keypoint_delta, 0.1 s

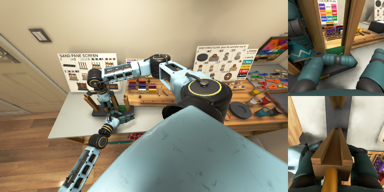R -220 540 309, 1 100 -4, -3 4 100, 7, tips 19 -11 130, 19 12 131, -19 11 131, -19 -12 130. L -150 579 283, 33 29 90, 94 0 -35, 54, tips 19 92 115, 19 22 85, -19 -74 128, -19 92 115. Base. Head -49 55. Camera 660, 0 82 57, 100 0 0

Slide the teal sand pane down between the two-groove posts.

R500500500500500506500499493t500507498i500487494m500487494r500512495 L500500500504500498496500502t500500500i500500500m500501500r500500500 B500500500
